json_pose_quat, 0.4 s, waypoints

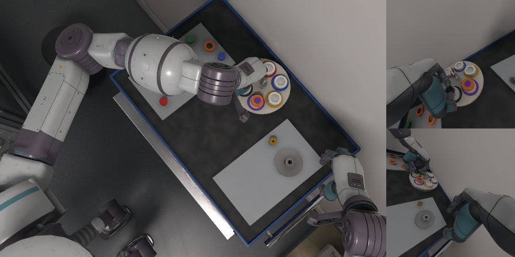R 770 -225 155, 1 0 -100, 82 57 1, 46, tips 21 25 153, 34 92 155, 9 91 155. L 793 106 69, 0 0 -100, -100 -6 0, 8, tips 24 -37 133, 26 -76 135, 9 -56 79. Base. Camera 486 -25 1042, 10 13 -99, 77 -63 0
{"right": {"position": [0.770, -0.225, 0.155], "rotation": [0.002, 0.461, 0.887, 0.004], "gripper": 0.046, "thumb": [0.021, 0.025, 0.153], "index": [0.034, 0.092, 0.155], "middle": [0.009, 0.091, 0.155]}, "left": {"position": [0.793, 0.106, 0.069], "rotation": [0.001, -0.729, 0.685, -0.002], "gripper": 0.008, "thumb": [0.024, -0.037, 0.133], "index": [0.026, -0.076, 0.135], "middle": [0.009, -0.056, 0.079]}, "base": [0.000, 0.000, 0.000]}

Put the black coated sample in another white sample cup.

{"right": {"position": [0.770, -0.225, 0.156], "rotation": [0.002, 0.458, 0.889, 0.000], "gripper": 0.047, "thumb": [0.021, 0.024, 0.153]}, "left": {"position": [0.794, 0.107, 0.060], "rotation": [-0.033, -0.728, 0.684, -0.032], "gripper": 0.000, "thumb": [0.026, -0.051, 0.127], "index": [0.029, -0.062, 0.128], "middle": [0.009, -0.055, 0.079]}}
